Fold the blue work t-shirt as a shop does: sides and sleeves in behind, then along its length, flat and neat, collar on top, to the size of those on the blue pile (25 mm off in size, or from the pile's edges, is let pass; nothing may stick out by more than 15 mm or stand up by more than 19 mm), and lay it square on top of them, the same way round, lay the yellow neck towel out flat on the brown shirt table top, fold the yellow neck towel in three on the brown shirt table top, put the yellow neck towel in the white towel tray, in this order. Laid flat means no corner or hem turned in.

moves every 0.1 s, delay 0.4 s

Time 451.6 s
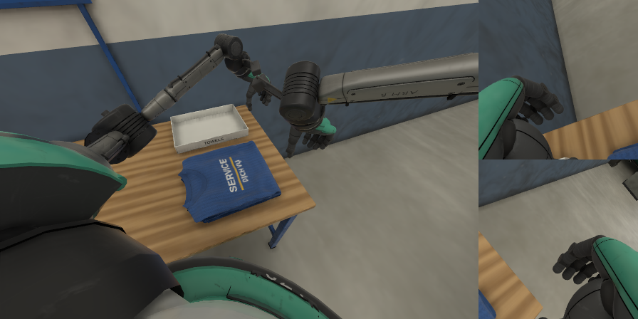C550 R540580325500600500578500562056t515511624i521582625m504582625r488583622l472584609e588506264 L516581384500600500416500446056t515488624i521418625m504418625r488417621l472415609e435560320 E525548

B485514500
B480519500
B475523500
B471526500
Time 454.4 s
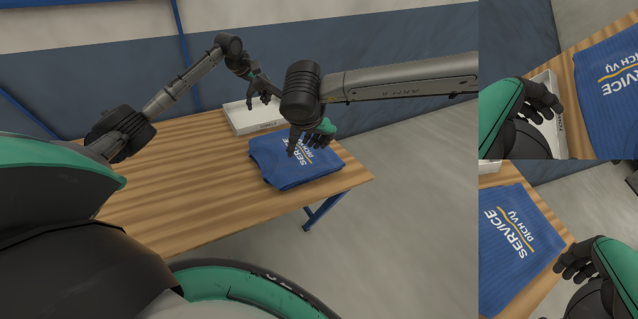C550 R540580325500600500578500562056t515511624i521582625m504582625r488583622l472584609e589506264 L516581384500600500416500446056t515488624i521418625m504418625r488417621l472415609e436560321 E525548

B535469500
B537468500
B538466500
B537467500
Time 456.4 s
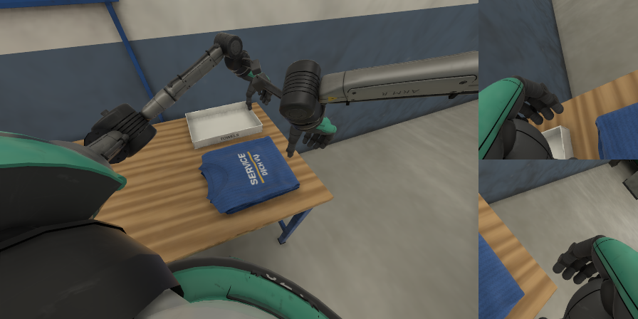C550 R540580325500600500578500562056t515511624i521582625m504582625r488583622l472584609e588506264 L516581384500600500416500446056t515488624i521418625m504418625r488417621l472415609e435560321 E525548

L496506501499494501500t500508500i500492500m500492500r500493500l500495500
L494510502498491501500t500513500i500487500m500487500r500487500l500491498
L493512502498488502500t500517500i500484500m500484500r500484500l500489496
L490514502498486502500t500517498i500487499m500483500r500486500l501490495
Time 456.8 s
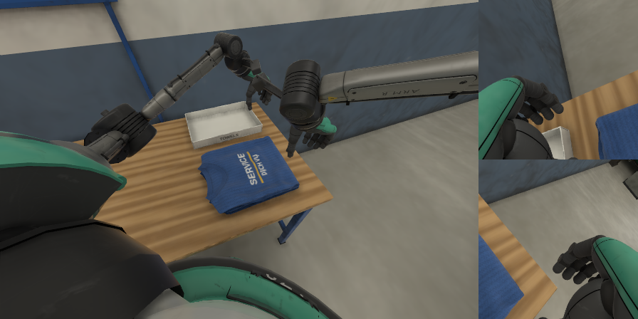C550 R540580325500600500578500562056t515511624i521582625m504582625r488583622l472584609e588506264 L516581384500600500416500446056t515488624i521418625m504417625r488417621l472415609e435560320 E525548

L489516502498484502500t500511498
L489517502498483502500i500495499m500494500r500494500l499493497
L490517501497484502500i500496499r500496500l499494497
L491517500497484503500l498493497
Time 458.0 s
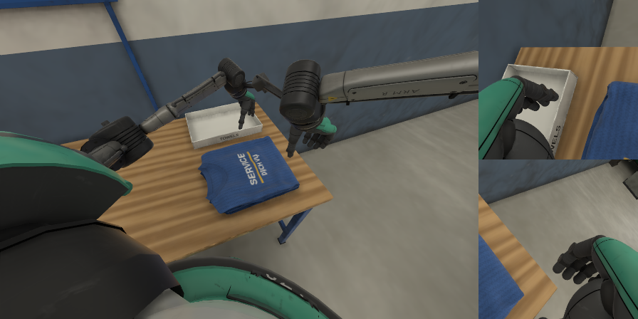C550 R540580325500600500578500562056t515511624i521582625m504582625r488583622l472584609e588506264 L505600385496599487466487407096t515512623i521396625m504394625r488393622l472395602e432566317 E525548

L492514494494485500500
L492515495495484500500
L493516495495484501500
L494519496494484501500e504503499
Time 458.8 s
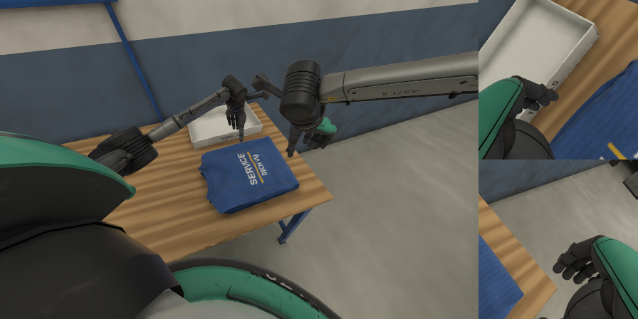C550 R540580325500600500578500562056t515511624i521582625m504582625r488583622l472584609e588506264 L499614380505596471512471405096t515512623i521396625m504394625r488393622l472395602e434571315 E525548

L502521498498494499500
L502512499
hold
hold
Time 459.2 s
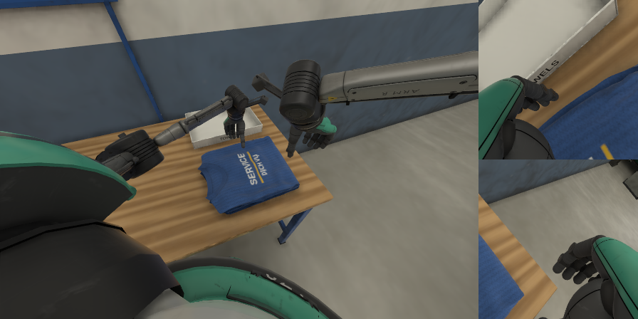C550 R540580325500600500578500562056t515511624i521582625m504582625r488583622l472584609e588506264 L498625378511593466529464412096t515512623i521396625m504394625r488393622l472395602e438574314 E525548

L500499500500500500500
hold
hold
hold
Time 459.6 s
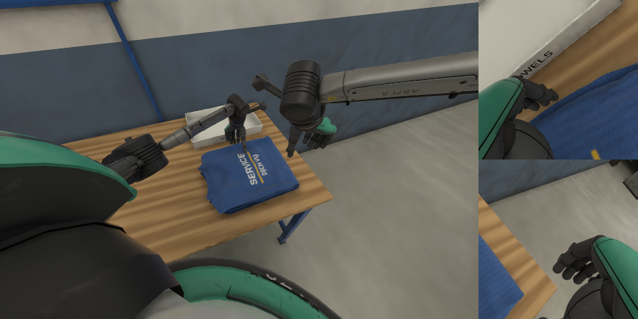C550 R540580325500600500578500562056t515511624i521582625m504582625r488583622l472584609e588506264 L499629378513593465533463413096t515512623i521396625m504394625r488393622l472395602e439575313 E525548

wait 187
L501499497
L502499494
L502499493
L502499493
L502498493
L502498494
L502497494
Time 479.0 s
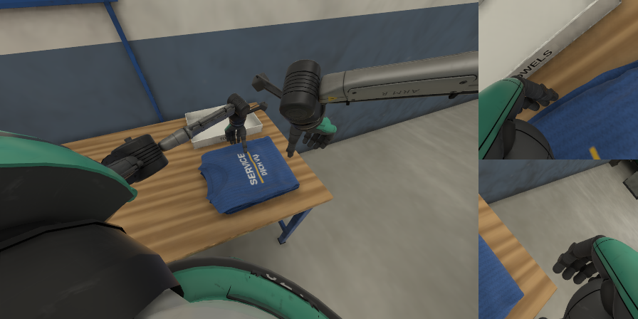C550 R540580325500600500578500562056t515511624i521582625m504582625r488583622l472584609e588506264 L500629377514593465533463413096t515512623i521396625m504394625r488393622l472395602e438575313 E525548

L503497493
L503497493
L502497494
hold
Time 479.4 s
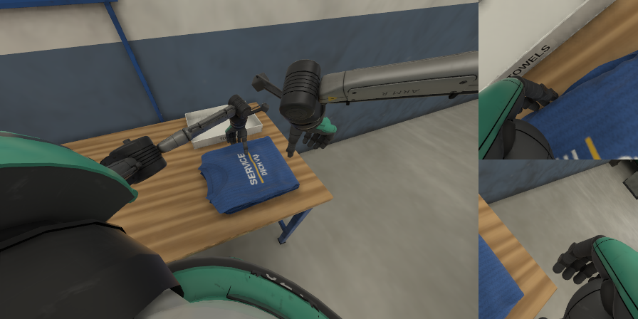C550 R540580325500600500578500562056t515511624i521582625m504582625r488583622l472584609e588506264 L501628374513593465533463413096t515512623i521395625m504394625r488393622l472395602e437576312 E525548

hold
hold
hold
hold
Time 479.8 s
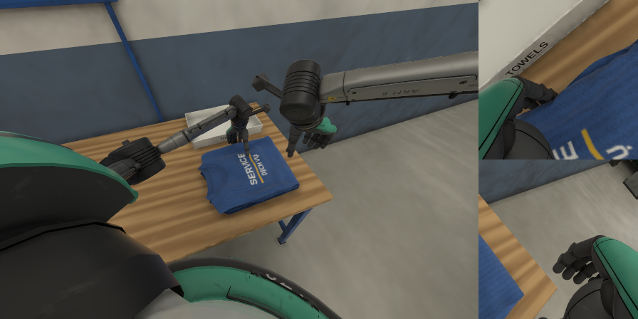C550 R540580325500600500578500562056t515511624i521582625m504582625r488583622l472584609e588506264 L501627372513593465533463413096t515512623i521395625m504394625r488393622l472395602e437576312 E525548

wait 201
L499500503
L497500506
L498500509
L500500511
L505501511
L509501511
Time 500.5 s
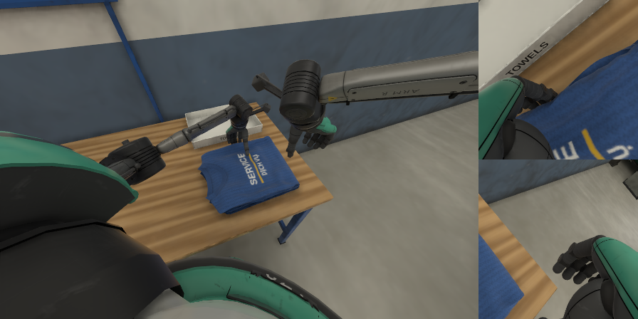C550 R540580325500600500578500562056t515511624i521582625m504582625r488583622l472584609e588506264 L501627373513593465533463413096t515512623i521395625m504394625r488393622l472395602e437576312 E525548

L513502511
L514502511
L514502510
L514500509
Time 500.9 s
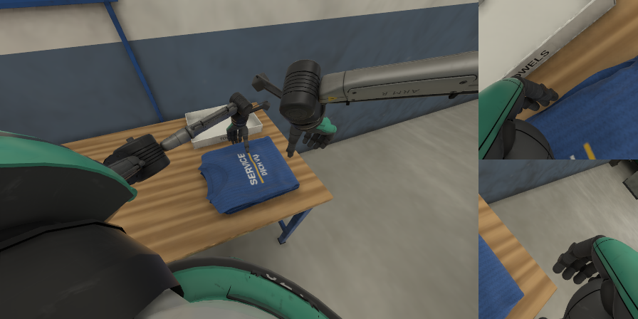C550 R540580325500600500578500562056t515511624i521582625m504582625r488583622l472584609e588506264 L503628377514593465533462413096t515512623i521395625m504394625r488393622l472395602e442575314 E525548

L515500507
L516501505
L516500504
L515500503
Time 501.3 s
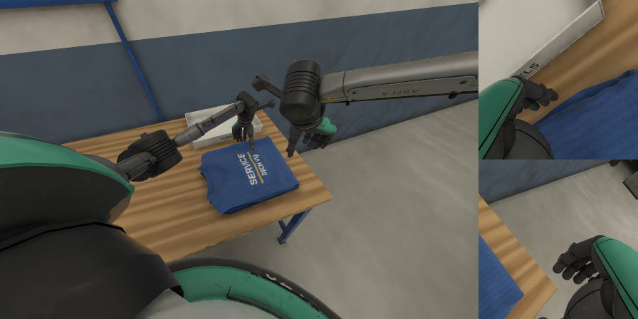C550 R540580325500600500578500562056t515511624i521582625m504582625r488583622l472584609e588506264 L509628382513593465532462413096t515512623i521395625m504394625r488393622l472395602e450573316 E525548

L512500502
L508500501
hold
hold
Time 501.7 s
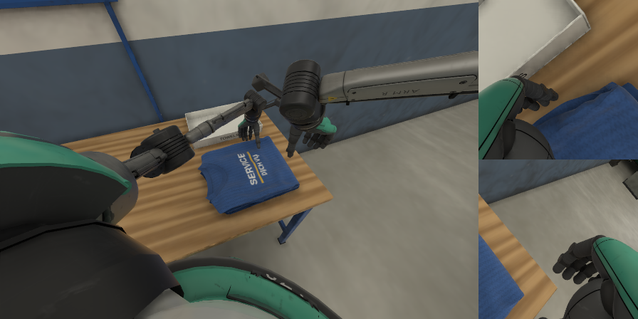C550 R540580325500600500578500562056t515511624i521582625m504582625r488583622l472584609e588506264 L515629384514593465533462413096t515512623i521395625m504394625r488393622l472395602e458571317 E525548

hold
hold
hold
hold
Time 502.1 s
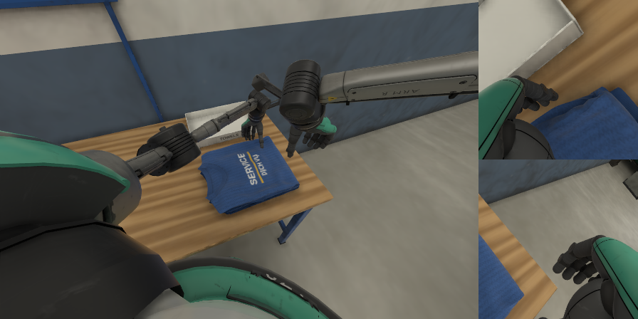C550 R540580325500600500578500562056t515511624i521582625m504582625r488583622l472584609e588506264 L517629384514593465533462413096t515512623i521395625m504394625r488393622l472395602e460570317 E525548

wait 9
L501500500
hold
hold
hold
hold
hold
hold
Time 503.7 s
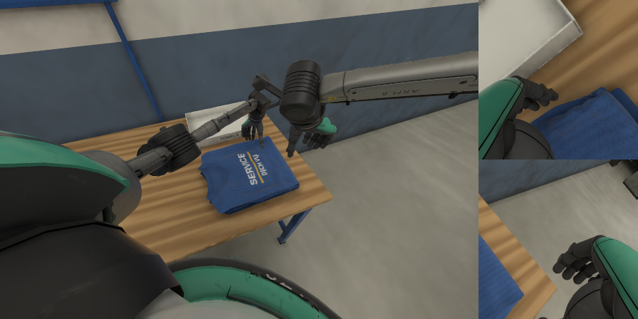C550 R540580325500600500578500562056t515511624i521582625m504582625r488583622l472584609e588506264 L518629384514593465533462413096t515512623i521395625m504394625r488393622l472395602e461570317 E525548

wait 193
L500499498
L499499493
L498499489
L499498490
L501498493
L502497494
L502497494
L502497494
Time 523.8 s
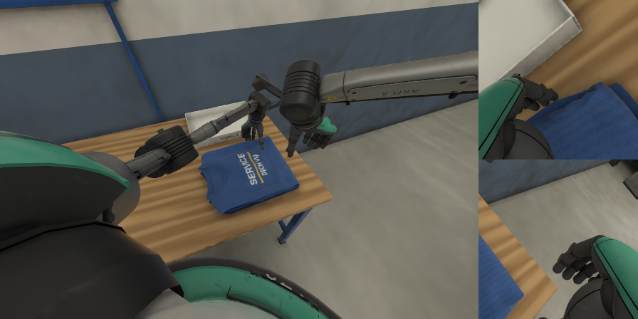C550 R540580325500600500578500562056t515511624i521582625m504582625r488583622l472584609e588506264 L517629381514593465533463413096t515512623i521395625m504394625r488393622l472395602e457572316 E525548

L502498494
L502498494
L502498495
L502498495e497499501
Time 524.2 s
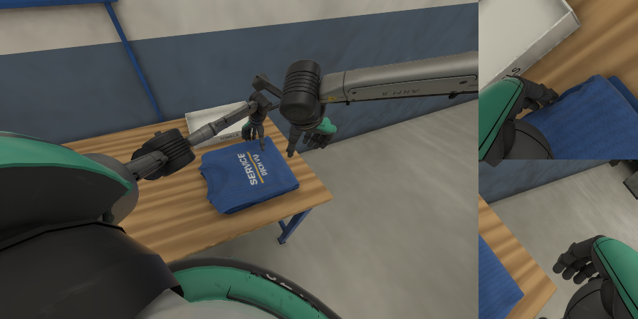C550 R540580325500600500578500562056t515511624i521582625m504582625r488583622l472584609e588506264 L518628379514593465533463413096t515512623i521395625m504394625r488393622l472395602e456573315 E525548

L502499495
L501499496
L501499498
L500499500
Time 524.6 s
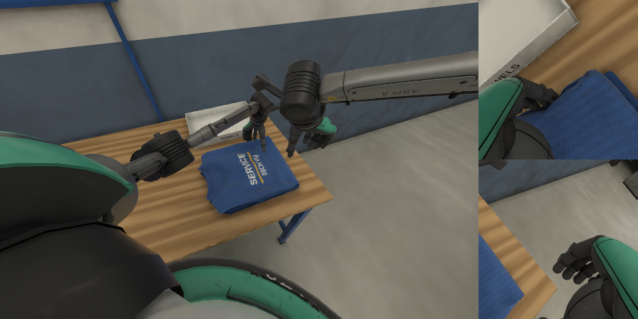C550 R540580325500600500578500562056t515511624i521582625m504582625r488583622l472584609e588506264 L519627376513593465533463413096t515512623i521395625m504393625r488393622l472395602e455573315 E525548

hold
hold
hold
hold
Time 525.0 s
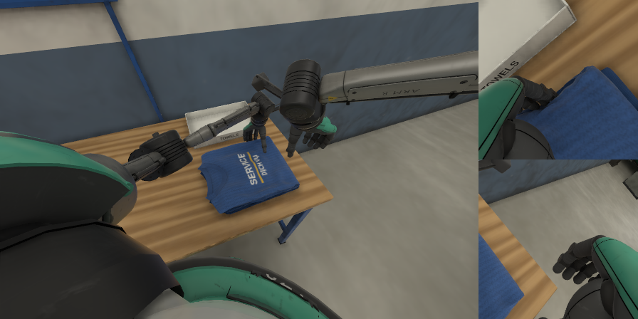C550 R540580325500600500578500562056t515511624i521582625m504582625r488583622l472584609e588506264 L519626375513593465533463413096t515512623i521395625m504393625r488393622l472395602e455573315 E525548

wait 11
L500500500
L499500503
L498500506
L496500509
L493501510
L488502510
L484502508
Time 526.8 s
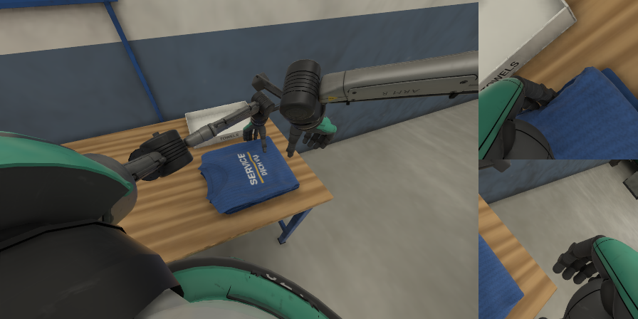C550 R540580325500600500578500562056t515511624i521582625m504582625r488583622l472584609e588506264 L519626376513593465533462413096t515512623i521395625m504393625r488393622l472395602e455573316 E525548

L483503505
L483503502
L483503498
L483502496
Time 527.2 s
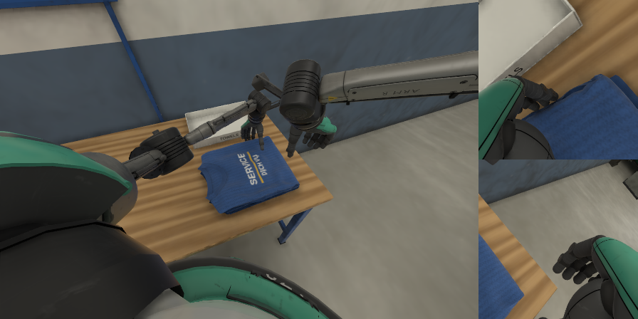C550 R540580325500600500578500562056t515511624i521582625m504582625r488583622l472584609e588506264 L515627380513593465533462413096t515512623i521395625m504393625r488393622l472395602e454572316 E525548

L484502495
L485501494
L488500494
L492500495
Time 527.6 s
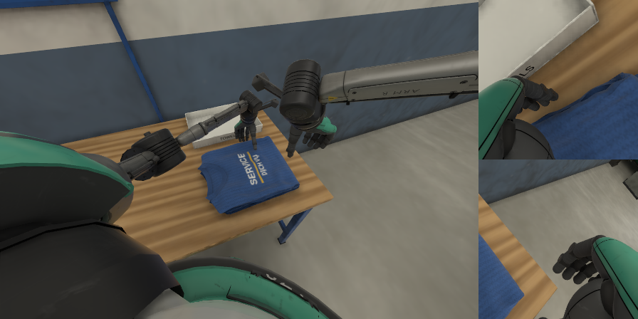C550 R540580325500600500578500562056t515511624i521582625m504582625r488583622l472584609e588506264 L508628381514593465533463413096t515512623i521395625m504393625r488393622l472395602e447574315 E525548

hold
hold
L500499500
hold
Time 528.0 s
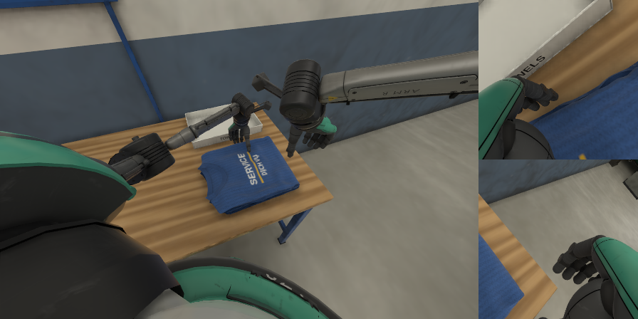C550 R540580325500600500578500562056t515511624i521582625m504582625r488583622l472584609e588506264 L502629378514593465533463413096t515512623i521395625m504393625r488393622l472395602e442575314 E525548

hold
hold
hold
hold
hold
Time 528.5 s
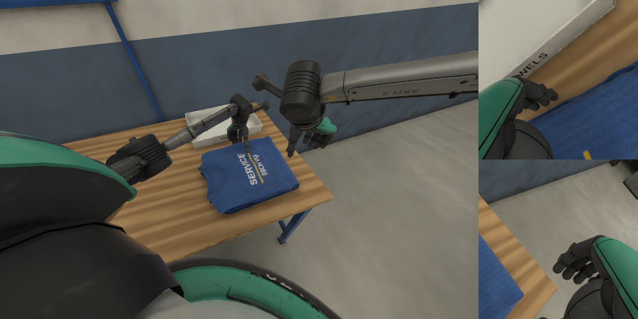C550 R540580325500600500578500562056t515511624i521582625m504582625r488583622l472584609e588506264 L502629378513593465533463413096t515512623i521395625m504393625r488393622l472395602e441575313 E525548

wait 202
L500500499
L501499496
L501499492
L501498492
L502497493
L502497494
L502497494
L502497494
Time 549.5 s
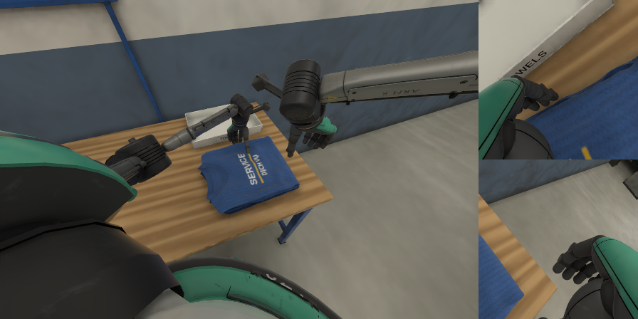C550 R540580325500600500578500562056t515511624i521582625m504582625r488583622l472584609e588506264 L502629376513593465533463413096t515512623i521395625m504393625r488393622l472395602e440576313 E525548

L503498494
L502498494
L503498494
L502498494
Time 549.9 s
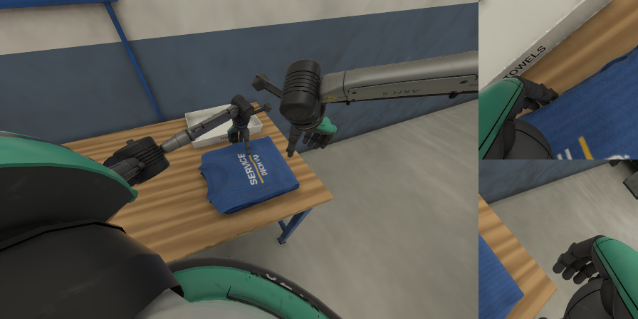C550 R540580325500600500578500562056t515511624i521582625m504582625r488583622l472584609e588506264 L503628373513593465533463413096t515512623i521395625m504393625r488393622l472395602e439576312 E525548

L502499495
L498499503e499496503
L493500511
L485502514
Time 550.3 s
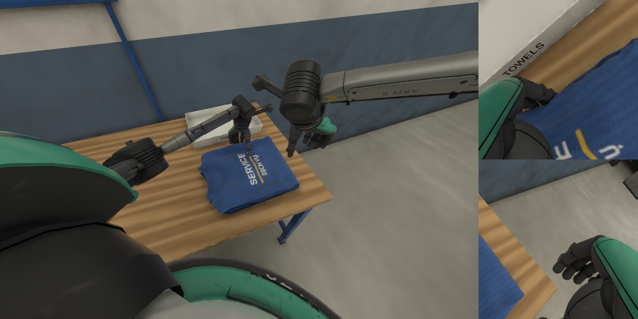C550 R540580325500600500578500562056t515511624i521582625m504582625r488583622l472584609e588506264 L504627371513593465533463413096t515512623i521395625m504393625r488393622l472395602e439577312 E525548

L478504511
L472505504
L471504497
L475502492
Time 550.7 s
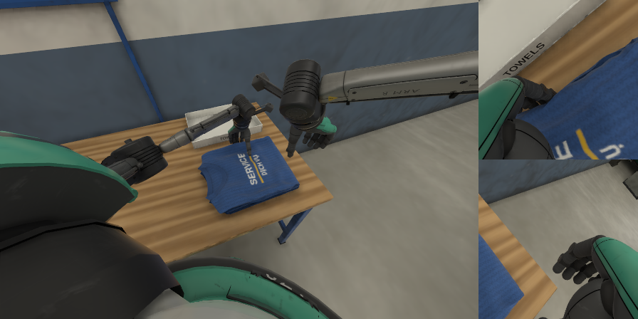C550 R540580325500600500578500562056t515511624i521582625m504582625r488583622l472584609e588506264 L502627373513593465533463413096t515512623i521395625m504393625r488393622l472395602e438575313 E525548

L482501491
L492500492
L500499493
L503498493
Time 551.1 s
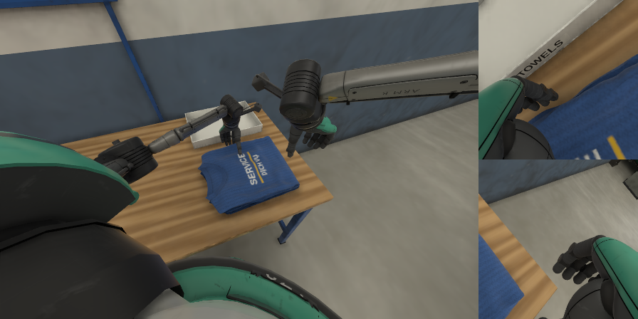C550 R540580325500600500578500562056t515511624i521582625m504582625r488583622l472584609e588506264 L491629374514593465533463413096t515512623i521395625m504393625r488393622l472395602e428575310 E525548

L503498493
L502497494
L502497494
L502497494
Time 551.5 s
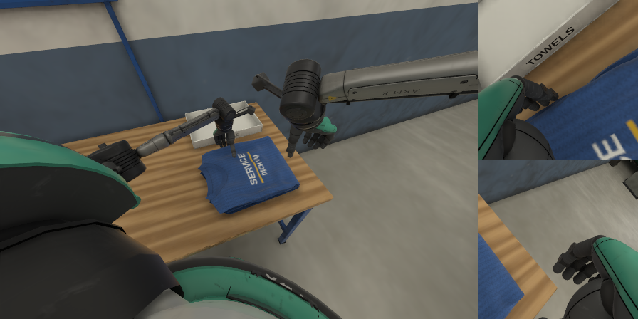C550 R540580325500600500578500562056t515511624i521582625m504582625r488583622l472584609e588506264 L488629371514593465533463413096t515512623i521395625m504393625r488393622l472395602e425575308 E525548

L502498494
L503498494
L503498494
L502498493
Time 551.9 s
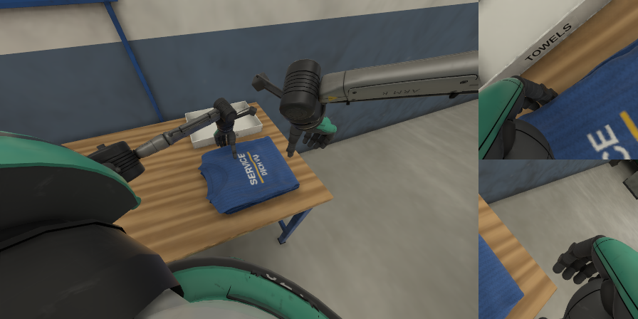C550 R540580325500600500578500562056t515511624i521582625m504582625r488583622l472584609e588506264 L489628368513593465533463413096t515512623i521395625m504393625r488393622l472395602e425576308 E525548

L501498495
L498499503
L494501512
L487503515
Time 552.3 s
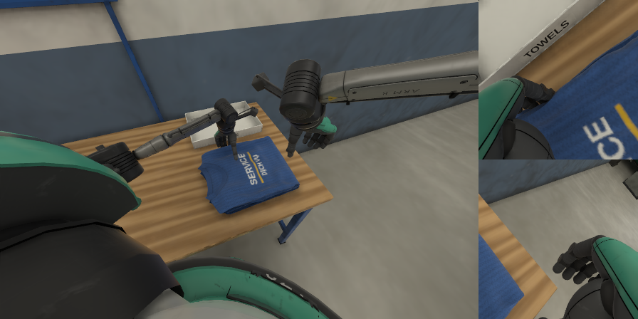C550 R540580325500600500578500562056t515511624i521582625m504582625r488583622l472584609e588506264 L490627366513593465533463413096t515512623i521395625m504393625r488393622l472395602e424576307 E525548

L481504512
L477504505
L476503498
L480502494
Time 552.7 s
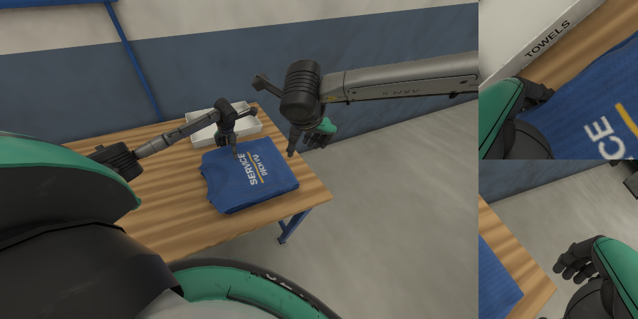C550 R540580325500600500578500562056t515511624i521582625m504582625r488583622l472584609e588506264 L488627368513593465533463413096t515512623i521395625m504393625r488393622l472395602e424575308 E525548

L486501493e485494495
L493500496
hold
hold
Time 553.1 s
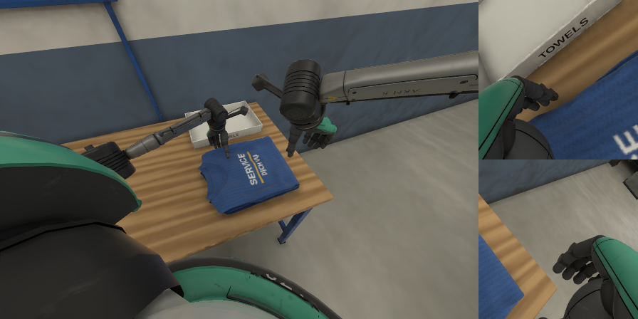C550 R540580325500600500578500562056t515511624i521582625m504582625r488583622l472584609e588506264 L479629369513593465533463413096t515512623i521395625m504393625r488393622l472395602e417574305 E525548

hold
hold
hold
hold
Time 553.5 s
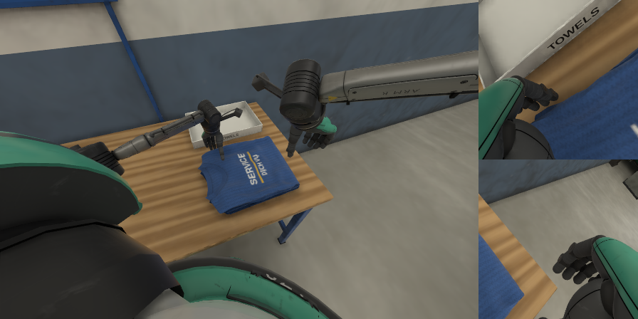C550 R540580325500600500578500562056t515511624i521582625m504582625r488583622l472584609e588506264 L476629368513593465533463413096t515512623i521395625m504393625r488393622l472395602e415572304 E525548

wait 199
L499500496
L499499493
L500498492
L501497494
L501497495
L501497495
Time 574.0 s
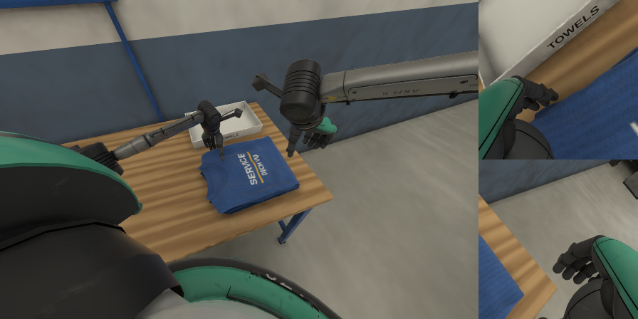C550 R540580325500600500578500562056t515511624i521582625m504582625r488583622l472584609e588506264 L476629366513593465533463413096t515512623i521395625m504393625r488393622l472395602e414572304 E525548

L502498495
L502498495
L502498495
L502498495
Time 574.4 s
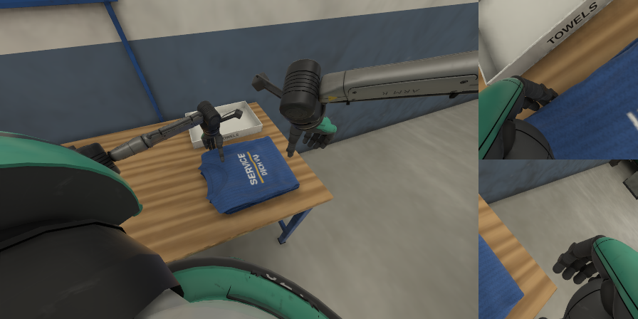C550 R540580325500600500578500562056t515511624i521582625m504582625r488583622l472584609e588506264 L476628364513593465533463413096t515512623i521395625m504393625r488393622l472395602e413572303 E525548

L502498495
L501498496
L499499503
L496500510
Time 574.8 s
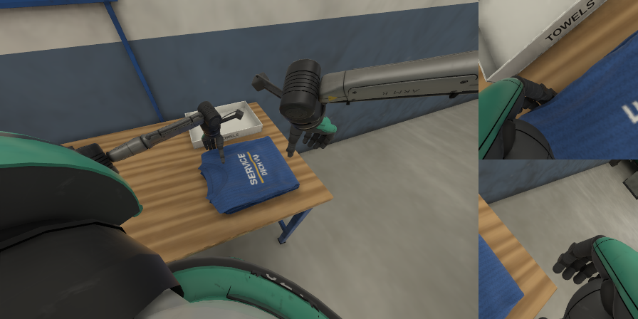C550 R540580325500600500578500562056t515511624i521582625m504582625r488583622l472584609e588506264 L477627362513593465533463413096t515512623i521395625m504393625r488393622l472395602e412572303 E525548

L495498515
L496495515
L498496509
hold
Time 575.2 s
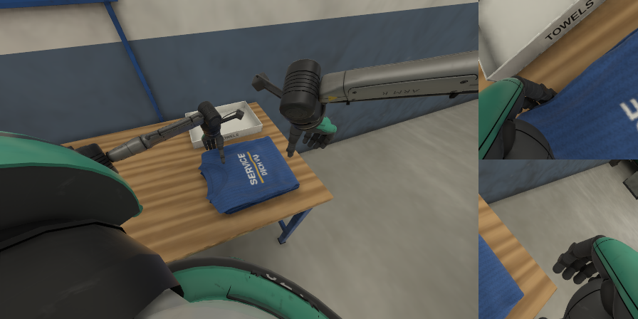C550 R540580325500600500578500562056t515511624i521582625m504582625r488583622l472584609e588506264 L477627363513593465533463413096t515512623i521395625m504393625r488393622l472395602e412572303 E525548

hold
hold
hold
hold
